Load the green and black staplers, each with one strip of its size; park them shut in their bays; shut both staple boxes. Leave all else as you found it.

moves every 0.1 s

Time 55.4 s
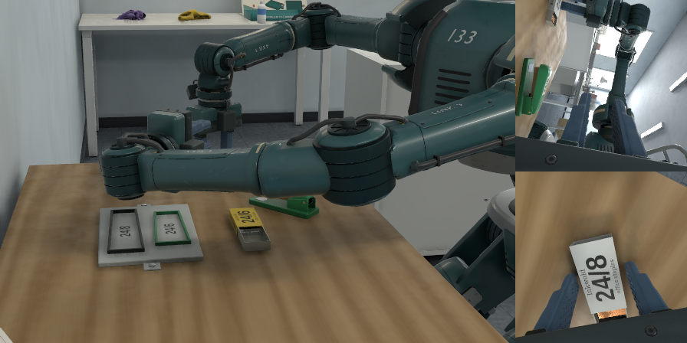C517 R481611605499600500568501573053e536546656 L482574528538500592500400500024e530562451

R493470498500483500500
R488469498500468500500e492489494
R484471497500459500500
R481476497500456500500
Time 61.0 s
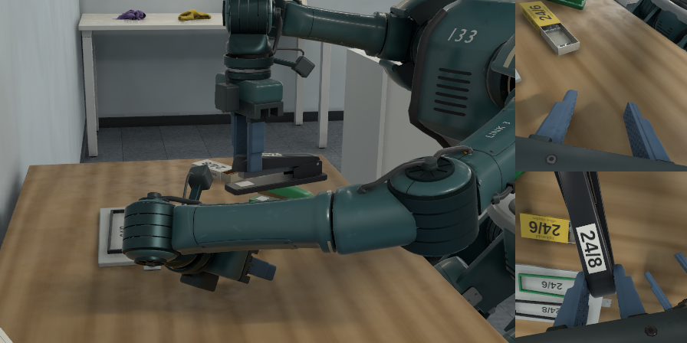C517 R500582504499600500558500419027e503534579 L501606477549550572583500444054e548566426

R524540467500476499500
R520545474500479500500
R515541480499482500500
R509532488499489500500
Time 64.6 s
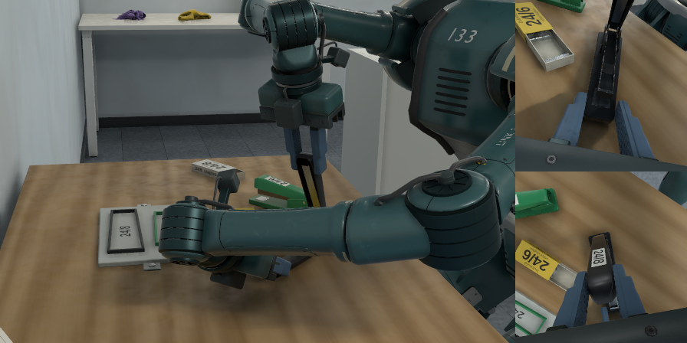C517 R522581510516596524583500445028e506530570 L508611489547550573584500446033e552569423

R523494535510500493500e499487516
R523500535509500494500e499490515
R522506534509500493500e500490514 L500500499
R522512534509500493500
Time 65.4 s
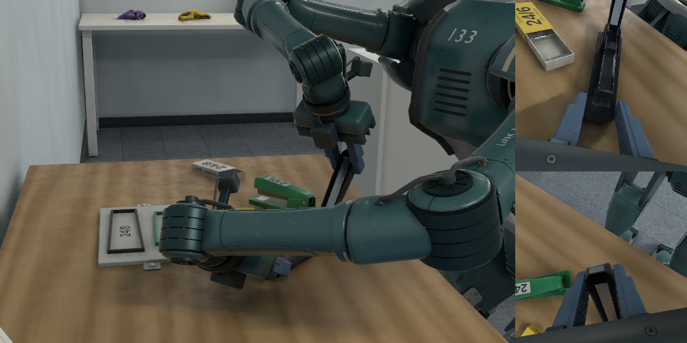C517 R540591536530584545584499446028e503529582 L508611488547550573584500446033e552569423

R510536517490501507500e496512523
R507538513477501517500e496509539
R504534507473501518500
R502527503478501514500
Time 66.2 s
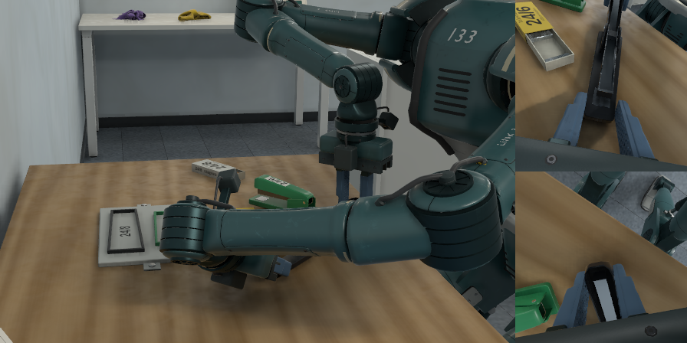C517 R542611541502600503584500445028e502535600 L508611489546550573585500447033e552569423

hold
hold
R500500500500500500516
hold
R500500500
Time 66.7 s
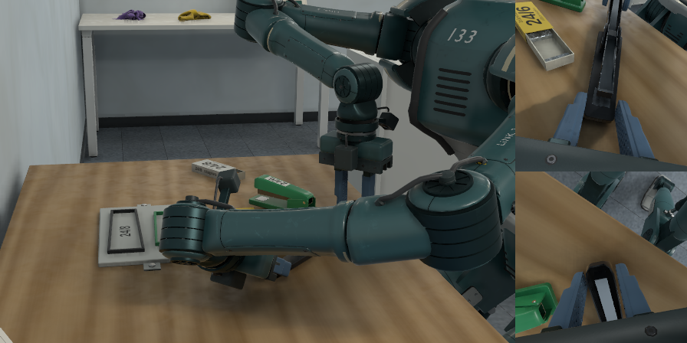C517 R543611541502600503584500445038e502536600 L508611488546550573584500446033e552569423

hold
hold
hold
R500494500
R500483500
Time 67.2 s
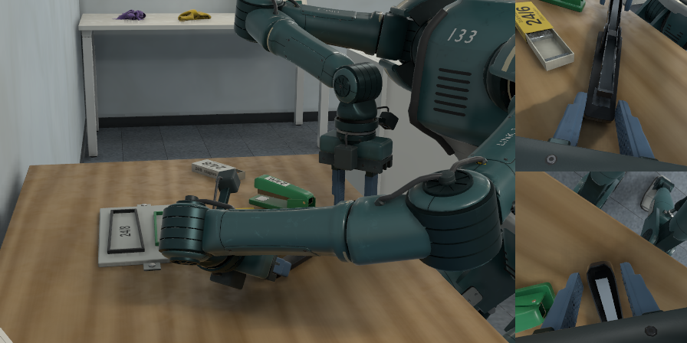C517 R542610541502600503583500445044e502535600 L508611488547550573584500446033e552569423

R497472503500509500460
R492466508500524500460
R487468514500536500460e512478532 L500500500
R482475519501541500500e514482538
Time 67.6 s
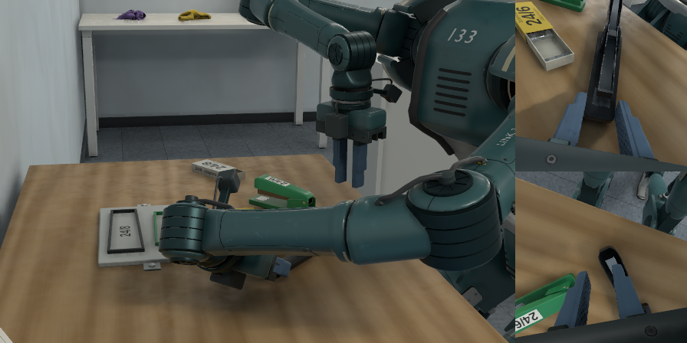C517 R539597544502600502563500423021e505527609 L508611488547550573584500446033e552569423

R479484523500543500500e517491541
R475493526500543500500e518499544
R474498528501543500500e519503542
R472500528501543501500e520505539
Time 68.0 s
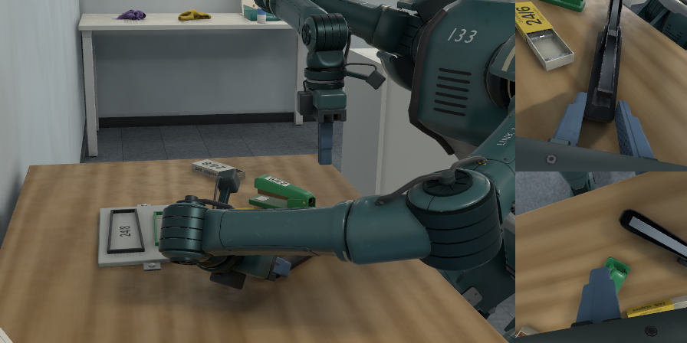C517 R529593555503600500505500400000e513526627 L508611488547550573584500446033e552569423

R473500529501543501500e522506536
R472500530501544501500e523506534
R472500529501543500500e522508530
R472500529501543500500e522506527
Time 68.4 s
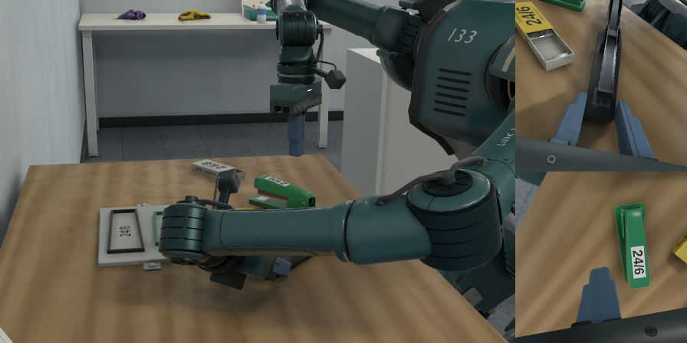C517 R518593567502600499445500417000e522529642 L508611488547550573584500446033e552569423

R472500529501543501500
R472500528501543501500
R473500529501543500500
R473500529501543500500
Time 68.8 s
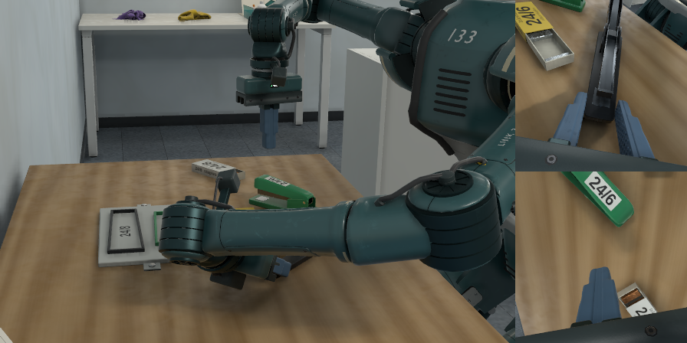C517 R506593579501600499406500467000e531532650 L508611488547550573584500446033e552569423

R474503528501543501500
R475508526501543501500e510504508
R478515523501543500500e506504505
R481523520501543500500e503506503
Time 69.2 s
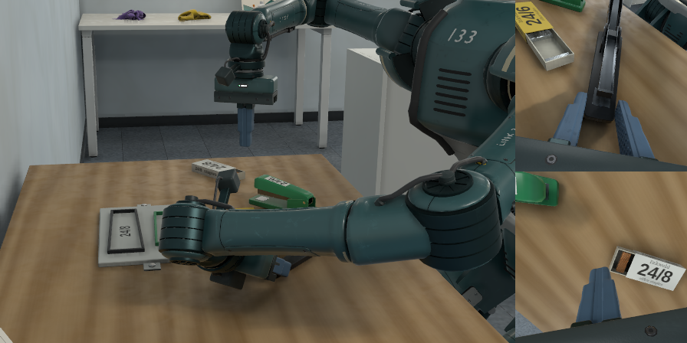C517 R496596590500600499404500529000e535534654 L508611488547550573584500446033e552569423

R487526515501537500500
R491521510500528500500
R494513506500518500500
R497505503500508500500
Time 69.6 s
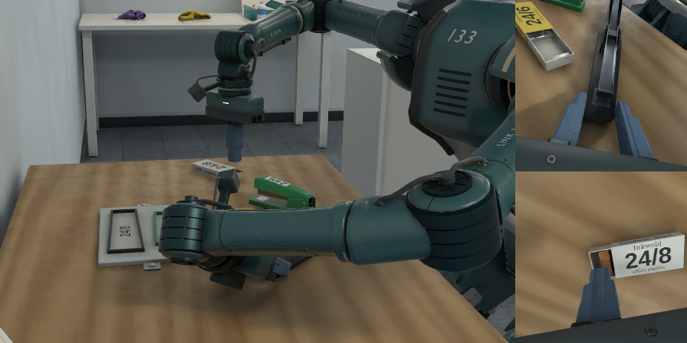C517 R491605595500600500425500567000e535537655 L508611488547550573584500446033e552569423

hold
hold
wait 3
R500500499
hold
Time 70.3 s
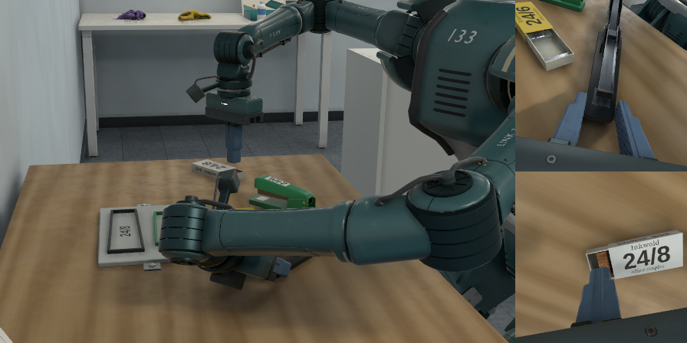C517 R491605595500600500427500568000e535537655 L508611488547550573584500446033e552569423

hold
hold
R499505500
R498511500500501500500
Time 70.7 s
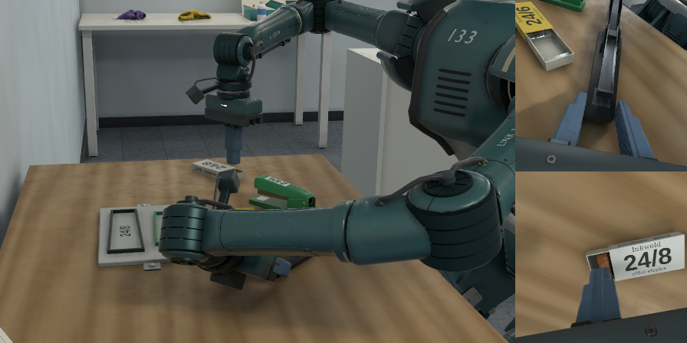C517 R491607595500600500427500568000e535537654 L508611488547550573584500446033e552569423

R498513500
R499512500
hold
R500503500500500500538
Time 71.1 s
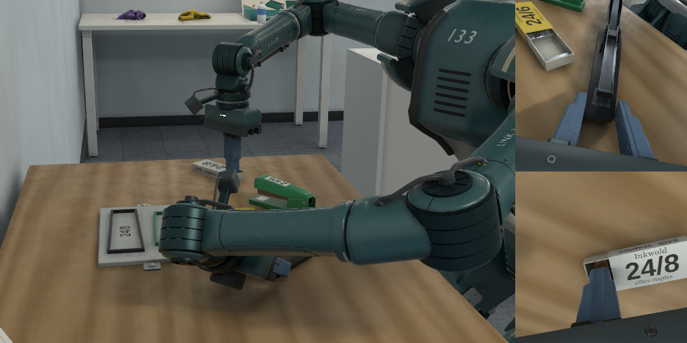C517 R490611595500600500427500569000e534539654 L508611488547550573584500446033e552569423

R500500500
hold
hold
hold
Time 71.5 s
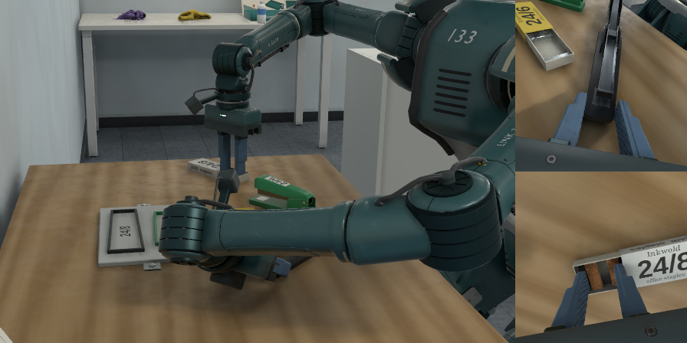C517 R490611595500600500427500568034e534539654 L508611488547550573584500446033e552569423

hold
hold
hold
R500500500500500500484
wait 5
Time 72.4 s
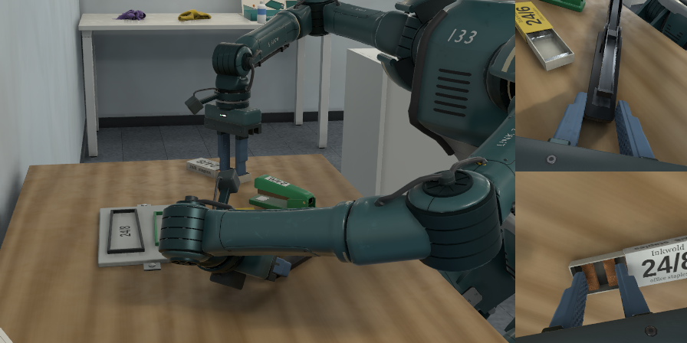C517 R490611595500600500427500568028e534539654 L508611488547550573584500446033e552569423

hold
hold
R500499500504500504500
R499496501509500510500
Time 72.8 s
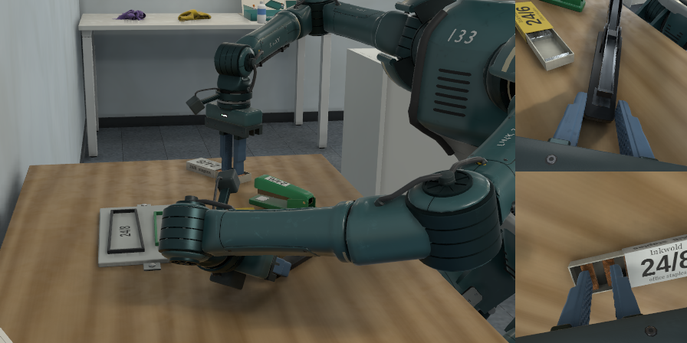C517 R490610595496600504427495568022e534539654 L508611488547550573584500446033e552569423

R498494502513500514500
R496495504515500516500
R496497505516500517500e487493488
R496498505516500516500
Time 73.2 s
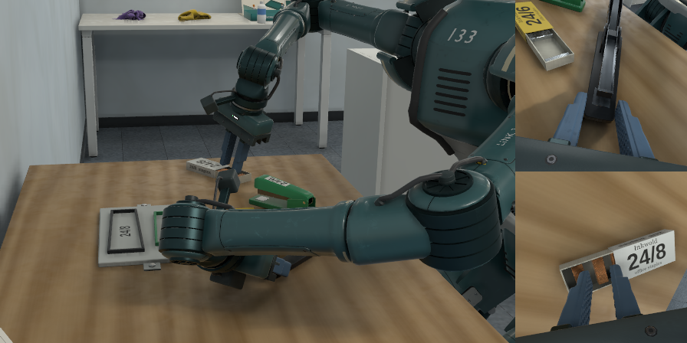C517 R489608597473593525432463564022e530536651 L508611488547550573584500446033e552569423

R496499504513500513500
R497501502508500508500
R499503501504500504500
R500504500
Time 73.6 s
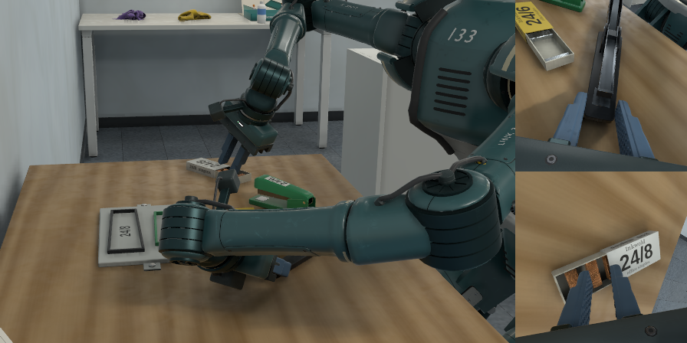C517 R488609598463586535437450559022e526536647 L508611488547550573584500446033e552568423

R501503500
R502502498
R504501496
R506500495
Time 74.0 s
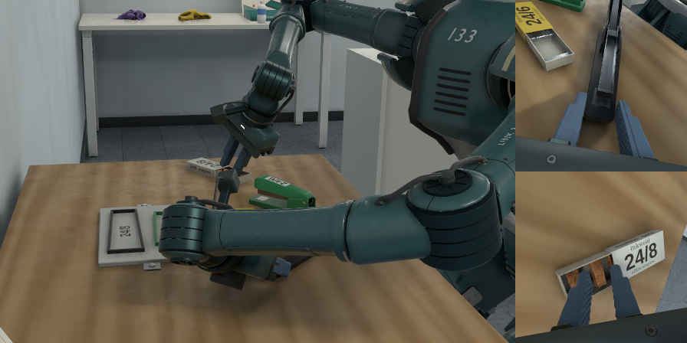C517 R489610597463586535437450559022e525536646 L508611488547550573584500446033e552568423

R505500496
R503500497
R501498499
R500495501
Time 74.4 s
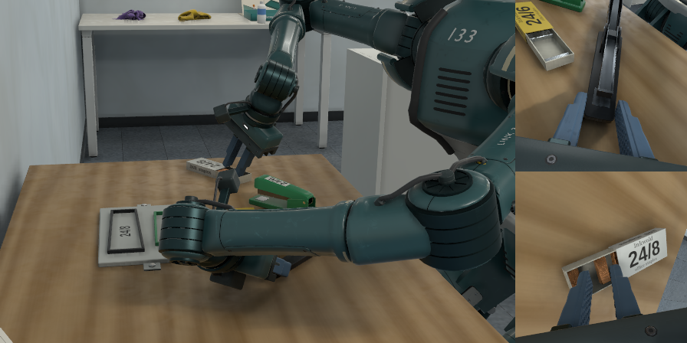C517 R490609596464586535437450559022e524536646 L508611488547550573584500446033e552568423

R494494506
R484496514
R481499517
R486502513
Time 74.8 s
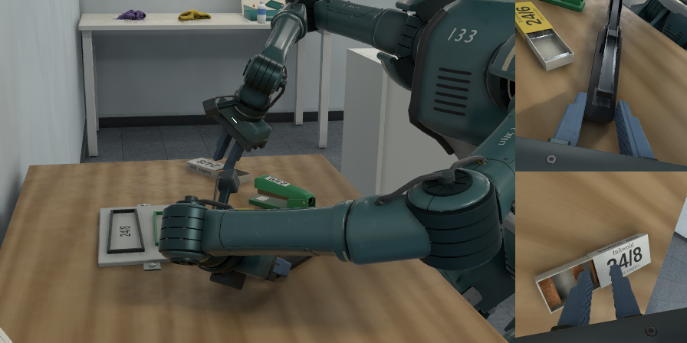C517 R484608601464587535437450559022e528536649 L508611488547550573584500446033e552568423

R493504507
R498505503
R501505500
R502505499
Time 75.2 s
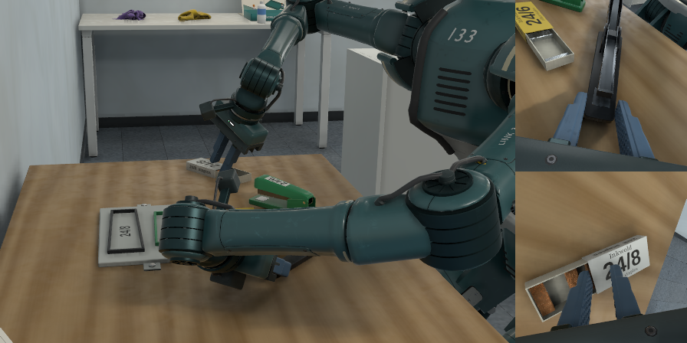C517 R483610602464587535437450559022e528537649 L508611488547550573584500446033e552568423

R503501496
R504499496
R504499497
R502500498
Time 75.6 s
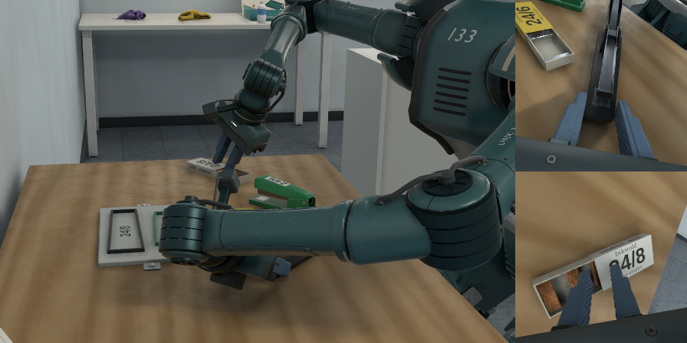C517 R485609601464586535437450559022e527537649 L508611488547550573584500446033e552568423

R500499499499500499500
R499496501497500497500
R500495501494500494496
R503497497490500490500
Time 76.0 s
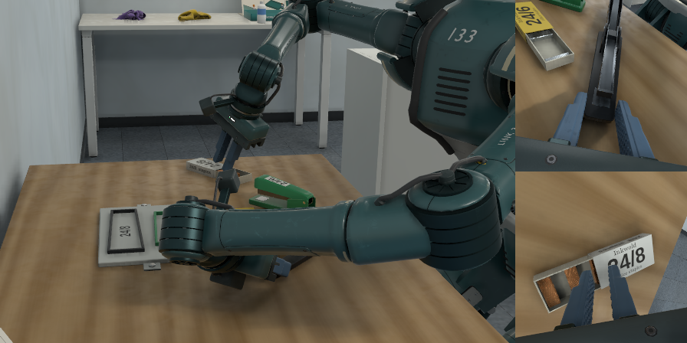C517 R485608601469591529434458562018e529537650 L508611488547550573584500446033e552568423

R506499493486500486500e511498508
R509501492483500482500
R509500492483500481500
R507500493485500484500
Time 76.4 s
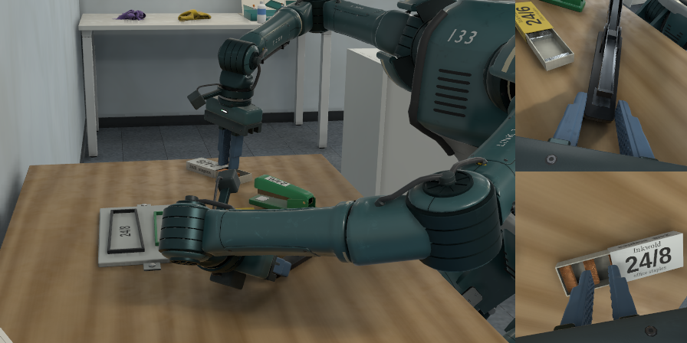C517 R488608597493600507427490568018e534537654 L508611488547550573584500446033e552569423

R505500495490500490500
R503500497495500495500
hold
hold
hold
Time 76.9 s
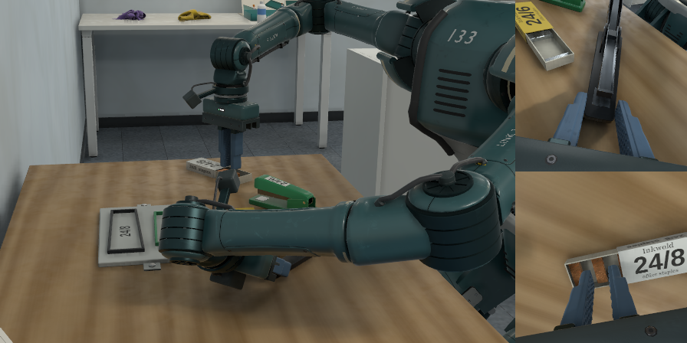C517 R489608596500600500427500568018e534538654 L508611488547550573584500446033e552569423

R500504500
R501508499
R502510499500499500500
R501509499
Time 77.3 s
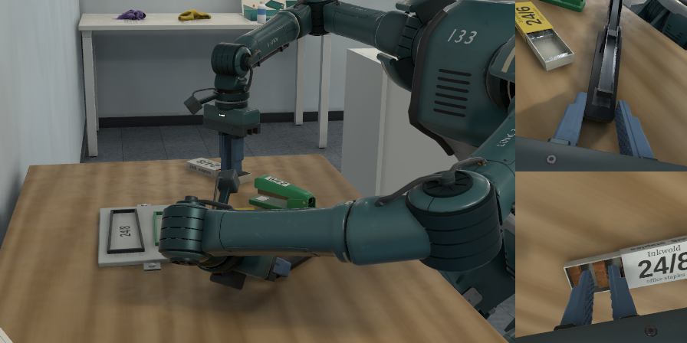C517 R490611596500600500426500568018e534538654 L508611488547550573584500446033e552569423

hold
hold
hold
R500500500500500500492
hold
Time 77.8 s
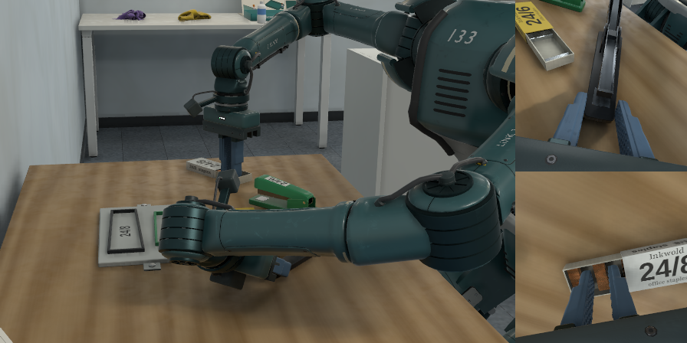C517 R490612596500600500426500568014e534539654 L508611488547550573584500446033e552569423

hold
hold
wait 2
R500489500
R501477498500497500500
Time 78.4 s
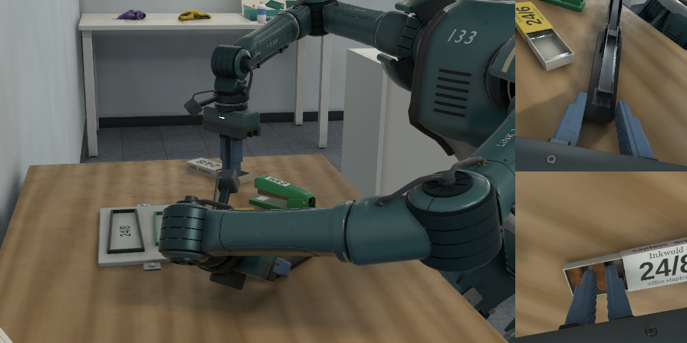C517 R490611596500600500426500568012e534538654 L508611488547550573584500446033e552569423

R502466491500485500500
R505464482501471500500e493483492
R507468472501461500500
R509476464501457500500
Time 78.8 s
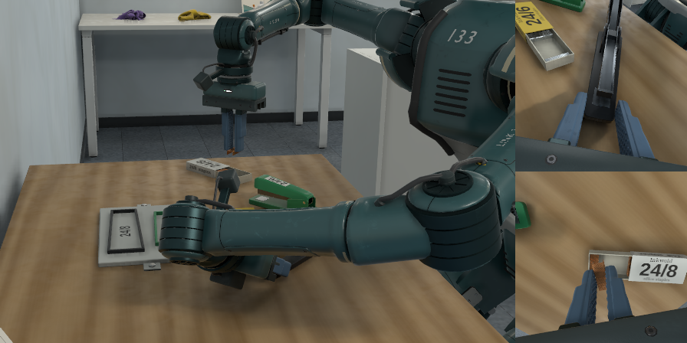C517 R492596589500600501407499537012e531533651 L508611488547550573584500446033e552569423

R510486456501455500500
R511494451501455500500
R512499449501455500500e470488463
R512500449501456500500
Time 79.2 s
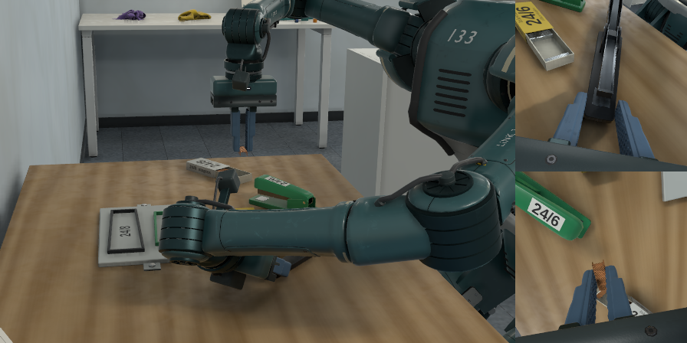C517 R496593569499600503404499472012e520528638 L508611488547550573584500446033e552569423

R512500447501455501500
R512501448500455501500
R512500449500455500500e480496456
R512500448500455500500e482498453
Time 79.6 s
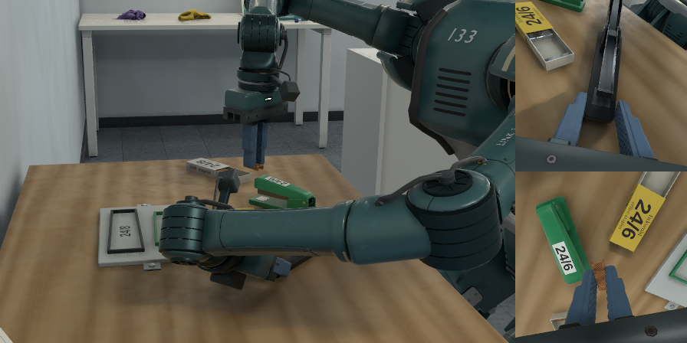C517 R501593547496600503442500419012e509525619 L508611488547550573584500446033e552569423

R512500447499455501500e485500453
R512500447499455501500e488502453
R512500447499455502500e491504454
R512500448499455502500e494506455
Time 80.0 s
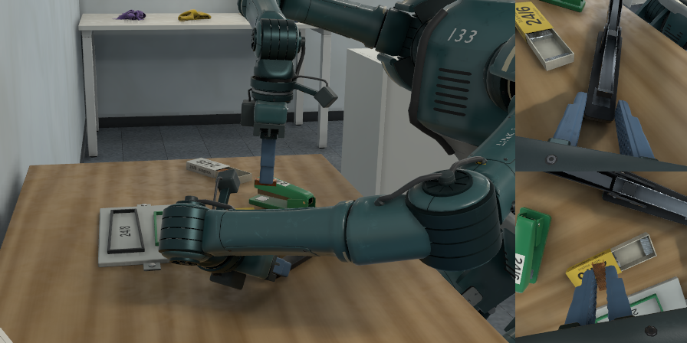C517 R506593524494600499504500400012e504526599 L508611488547550573584500446033e552569423

R512500448499455501500e497506454
R512501448499456501500e500507455
R512507451499455501500e502510457
R510513458498458501500
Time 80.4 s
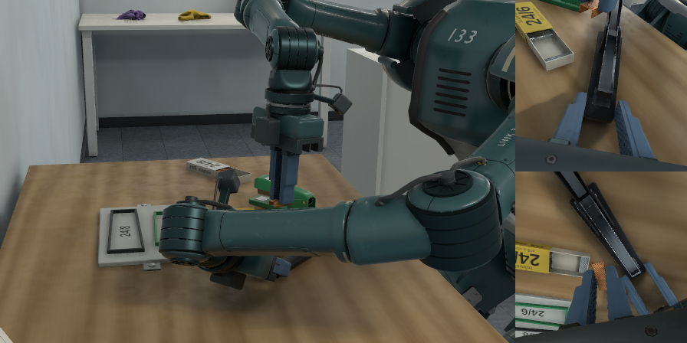C517 R511594503495600495564500423012e504529579 L508611488547550573584500446033e552569423

R506520473498471501500
R503523488499484501500
R501516497
hold
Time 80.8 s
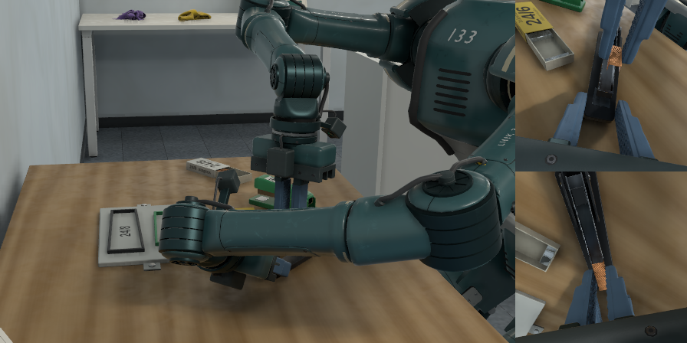C517 R513602495496600493584500445012e504535572 L508611488547550573584500446033e552569423

hold
hold
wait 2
R499500500
hold
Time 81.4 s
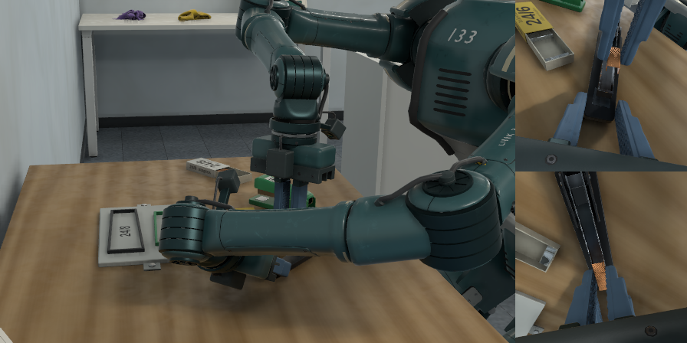C517 R513602495495600493583500445012e504535572 L508611488547550573584500446033e552569423

hold
hold
R500504501
R500507501
R500507500
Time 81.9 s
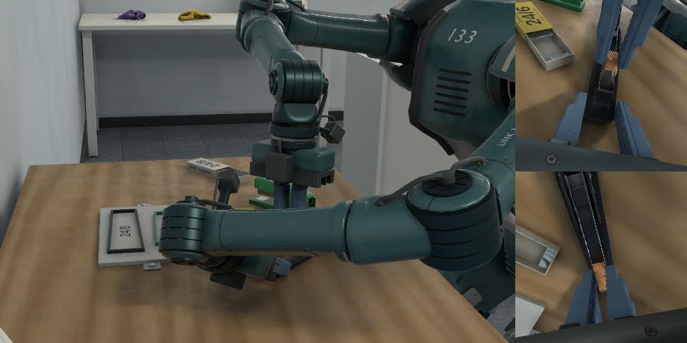C517 R513604496495600493583500445012e504536573 L508611488547550573584500446033e552569423

R500505500
R500504500
R500503500
R500503500
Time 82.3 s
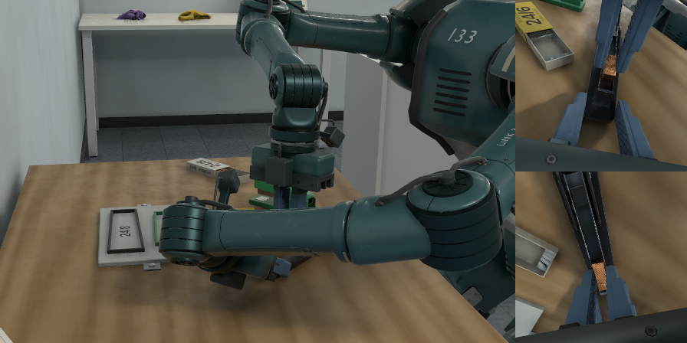C517 R513605495495600493583500445012e504537572 L508611488547550573584500446033e552569423

R499503501
hold
R499502501
R499501500501500499500
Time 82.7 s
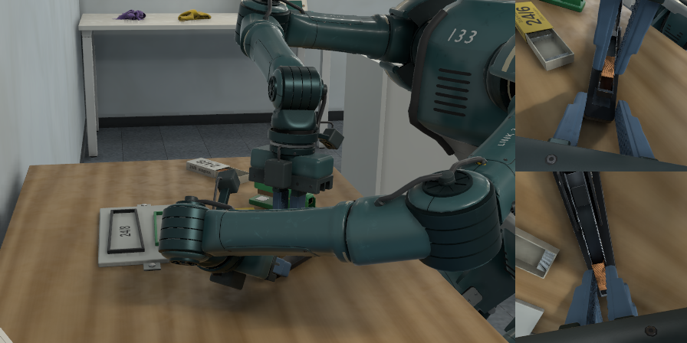C517 R513606496496600493583500445012e504537573 L508611488547550573584500446033e552569423

R500501500503500498500
R500502500505500497500
R500503499505500497500
R500502499504500498500
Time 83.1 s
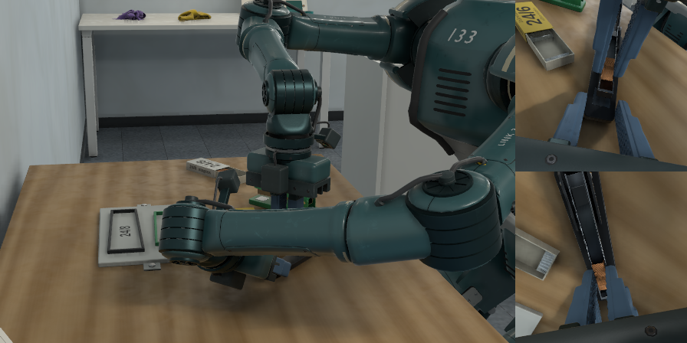C517 R513606496500600499583500445012e504538570 L508611488546550573584500446033e552569423

hold
hold
hold
R500500500500500500507
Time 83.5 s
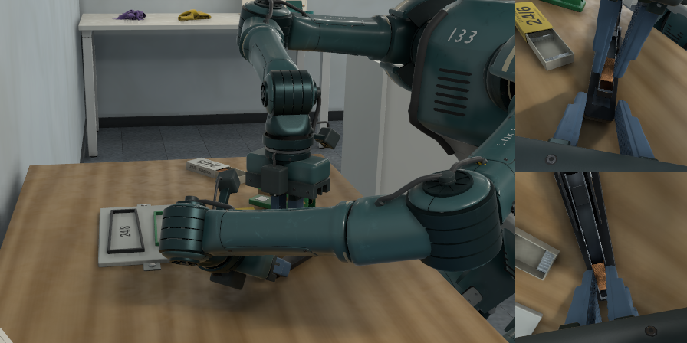C517 R513606495500600500583500445012e505538569 L508611488546550573584500446033e552569423

hold
hold
hold
R501495501500500500527
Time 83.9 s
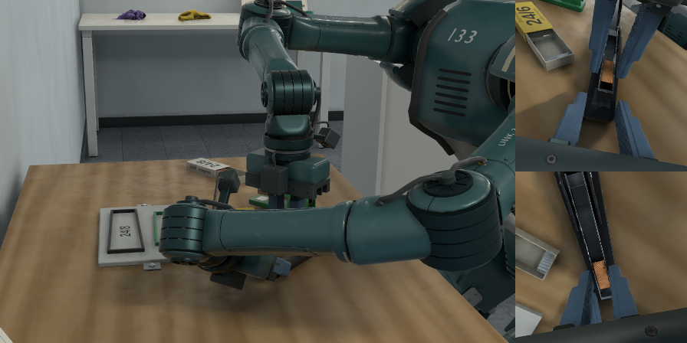C517 R513606496500600500583500445023e505538569 L508611488546550573584500446033e552569423

R501485502
R507478511
R517480526
R526487540
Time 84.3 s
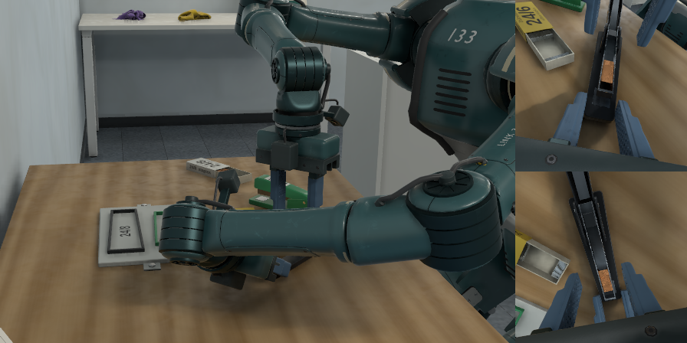C517 R517599503500600500583500445046e504534574 L508611488546550573584500446033e552569423

R531494546
R532498549
R532500549
R532502549e501493535
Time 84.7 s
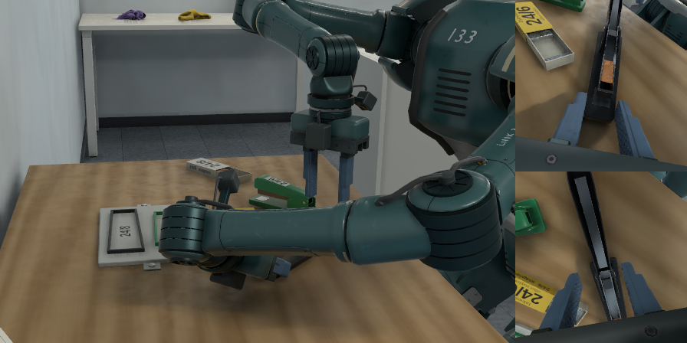C517 R531598523500600499583500445046e503531590 L508611488547550573584500446033e552569423

R533505549
R529514544
R522526532
R514532521
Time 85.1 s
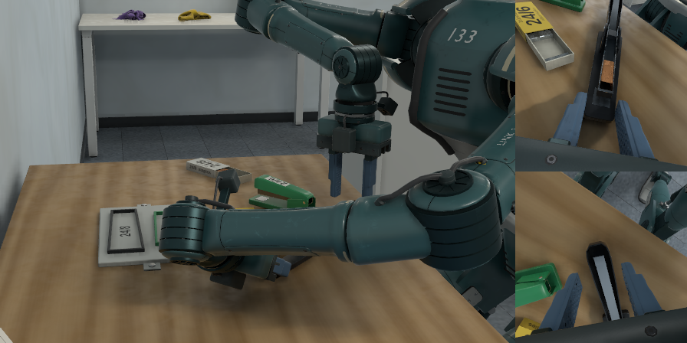C517 R541605539500600500583500445046e503532601 L508611488547550573584500446033e552569423

R507528510
R502519503500500500478
R501509500
R500503500
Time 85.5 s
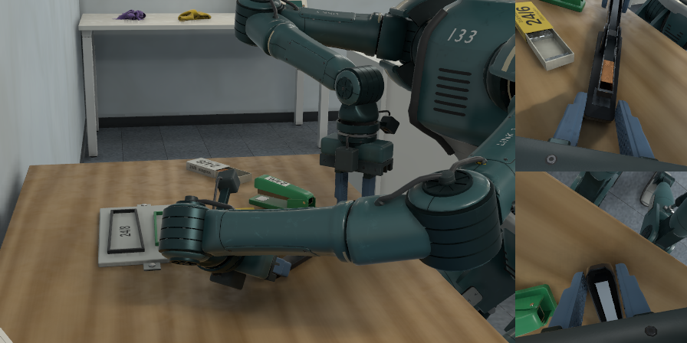C517 R543612541500600500583500445029e502537601 L508611488547550573584500446033e552569423

hold
hold
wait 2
R500497500503500498500
R500492500507500495500
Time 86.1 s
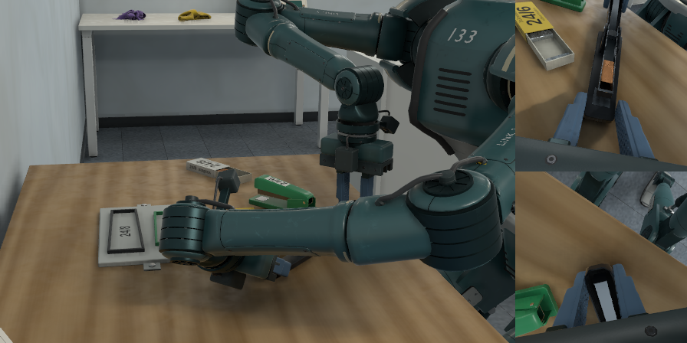C517 R542612541501600501583500445028e502537600 L508611488546550573584500446033e552569423

R500487500511500493500
R499483500514500491500
R498477498519500488500
R496471495523500485500
